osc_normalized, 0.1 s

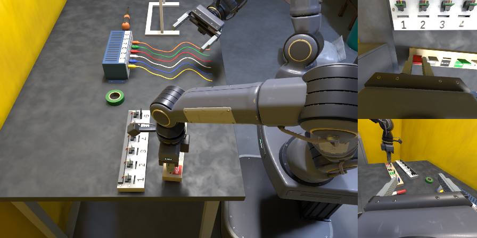R 441 -177 979, 55 82 -15, 81 -49 31, 110. L 455 230 853, 1 0 -100, 1 -100 0, 24. Camera 393 639 1517, 7 -65 -76, -99 -10 0

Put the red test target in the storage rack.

[0.000, 0.000, 0.000, 0.000, 0.000, 0.000, -1.00, -0.001, 0.000, -0.013, 0.000, 0.000, 0.000, 0.77]
